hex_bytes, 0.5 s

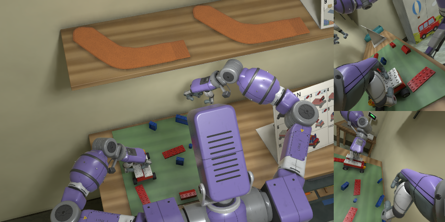R 128 1348 1035, 0 100 1, -97 0 24, 25, tips 17 19 107, 17 75 107, 6 43 74, -10 40 66. L -114 1506 818, 1 100 -1, -96 1 -29, 16, tips 17 -25 107, 17 -67 108, 6 -45 63, -10 -42 56. Base. Camera 2361, 0 81 59, 100 0 0

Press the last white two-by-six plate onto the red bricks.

800800800800800800BD08008008008008008008008008008008008007FC7CC8677E581C801FE8800800800800800800800800800800800800800800800
